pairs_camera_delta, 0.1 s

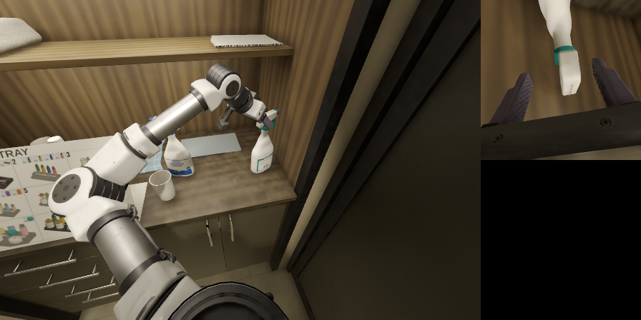R 64 -135 606, 46 21 86, -74 -45 50, 70. Base. Camera 648, 0 -74 -67

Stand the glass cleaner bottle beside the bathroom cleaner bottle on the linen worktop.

position x=+8 y=+0 z=+24 rotation rx=-0.4 ry=+0.5 rz=+1.1 | base forward=+0 left=+0 turn_left=+0.0
